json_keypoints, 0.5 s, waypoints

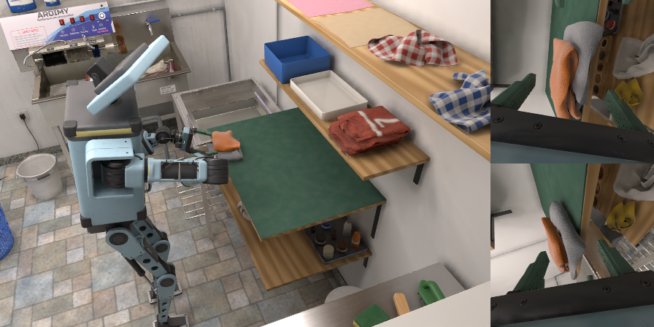R 388 81 923, 77 52 -37, -30 -22 -93, 78. L 384 212 935, 91 -23 -33, -32 9 -94, 110. Base. Camera 157 -1357 2092, 20 75 -64, 95 -30 -5
{"right": {"points": [295.1, 19.1, 966.5, 402.2, 92.0, 968.2, 373.3, 70.8, 877.1]}, "left": {"points": [274.7, 240.4, 975.0, 363.6, 218.0, 873.9, 405.2, 206.9, 996.6]}, "base": [0.0, 0.0, 0.000]}

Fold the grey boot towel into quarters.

{"right": {"points": [291.1, 38.1, 952.9, 403.4, 102.6, 959.4, 375.8, 85.4, 867.0]}, "left": {"points": [274.7, 240.6, 975.1, 363.7, 218.0, 874.2, 405.2, 207.0, 996.9]}, "base": [0.2, 0.0, 0.000]}
